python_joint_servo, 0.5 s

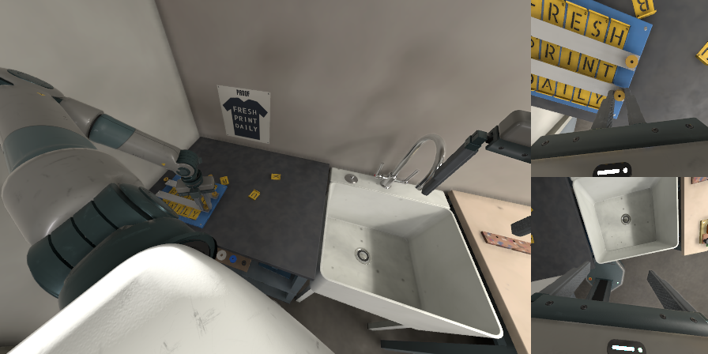R joints 115 36 -93 114 -67 92 -102, 504 -138 416, 0 0 -100, 0 -100 0, 128. L joints 13 99 -60 130 -119 50 93, 277 515 46, 1 0 -100, 74 -67 0, 22. Torso joints 862. Base. Head 39 48. Camera 116 52 705, 52 42 -75, 63 -78 0
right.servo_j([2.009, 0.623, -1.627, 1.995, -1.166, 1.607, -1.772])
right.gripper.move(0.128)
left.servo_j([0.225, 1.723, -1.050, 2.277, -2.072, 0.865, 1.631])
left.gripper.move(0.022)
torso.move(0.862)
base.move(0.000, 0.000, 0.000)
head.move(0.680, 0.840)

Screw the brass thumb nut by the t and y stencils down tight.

right.servo_j([2.009, 0.624, -1.627, 1.996, -1.166, 1.606, -1.772])
left.servo_j([0.127, 1.732, -0.962, 2.277, -2.069, 0.852, 0.406])
left.gripper.move(0.013)
